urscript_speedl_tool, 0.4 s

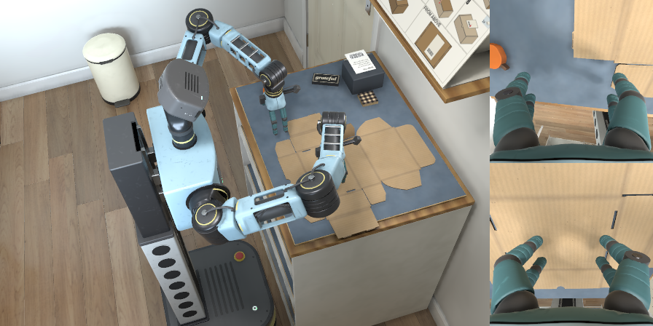R 146 1366 1024, 1 100 0, 27 -1 -96, 79, tips 19 -48 131, 19 48 131, -19 47 132, -19 -48 131. L -28 1351 1263, -3 99 13, 27 13 -95, 112, tips 19 66 131, 19 -66 131, -19 -66 131, -19 66 131. Base. Camera 1422, -8 78 62, 100 10 0

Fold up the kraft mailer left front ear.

speedl(in_tool([0.001, 0.001, 0.001, 0.00, 0.00, 0.00]), a=5) # right
rq_move(74) # right
set_thumb([0.000, 0.000, 0.000]) # right
set_index([0.000, 0.000, 0.000]) # right
set_middle([0.000, 0.000, 0.000]) # right
set_ring([0.000, 0.000, 0.000]) # right
speedl(in_tool([0.000, 0.001, 0.003, 0.00, 0.00, 0.00]), a=5) # left
rq_move(0) # left
set_thumb([0.000, 0.000, 0.000]) # left
set_index([0.000, 0.000, 0.000]) # left
set_middle([0.000, 0.000, 0.000]) # left
set_ring([0.000, 0.000, 0.000]) # left
set_base([0.000, 0.000, 0.000])
